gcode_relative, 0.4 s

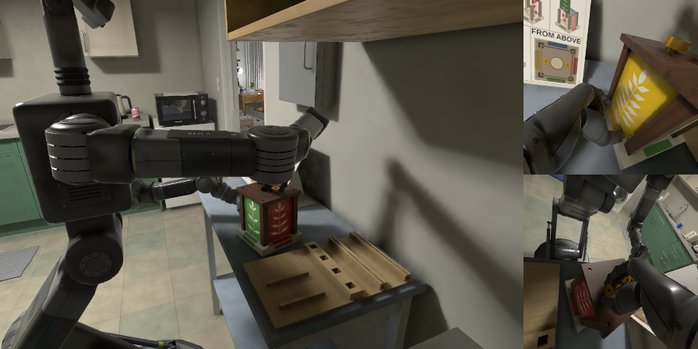R 466 -65 194, 1 -1 -100, -79 61 -1, 18, tips 16 29 124, 24 62 125, 6 63 125, -10 41 58, -21 40 53. L 449 50 38, 13 -76 -64, -99 -17 -1, 38, tips 17 -10 124, 16 -83 126, 6 -44 73, -10 -40 65, -21 -39 58. Base. Camera 94 -794 540, 38 86 -35, 91 -42 -2

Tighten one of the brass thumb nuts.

T1 G91 G1 X0.0 Y-1.0 Z0.2 A0.2 B-0.1 C-46.4 S3.1
T1 M100 (thumb) -0.3 -0.7 0.9
T1 M100 (ring) -0.8 1.7 -2.3
T1 M100 (little) -0.4 1.0 -1.2
T2 G91 G1 X-0.2 Y-0.5 Z0.2 A0.0 B0.0 C0.0 S40.0
